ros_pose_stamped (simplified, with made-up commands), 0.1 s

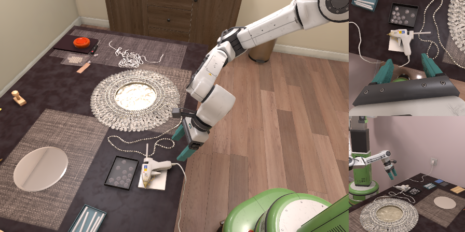R 358 435 837, 10 46 -88, 97 -25 -2, 75. Camera -20 673 1496, 58 -32 -75, -44 -90 4
pose: {position: {x: 0.3585, y: 0.4350, z: 0.8368}, orientation: {x: -0.770, y: -0.591, z: -0.186, w: 0.155}}
gripper: {position: 0.0752}

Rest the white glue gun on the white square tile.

finished: true
